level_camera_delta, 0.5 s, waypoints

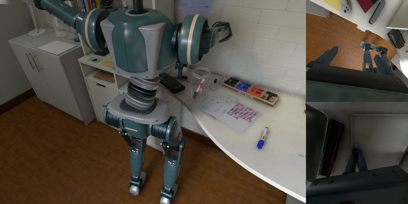R 147 732 1179, 0 100 0, 34 0 94, 10. L -269 402 1189, 0 100 0, 92 0 -38, 110. Base. Camera 756, -3 63 78, 100 5 0

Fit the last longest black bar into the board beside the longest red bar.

R501475500500500500490 B500500500
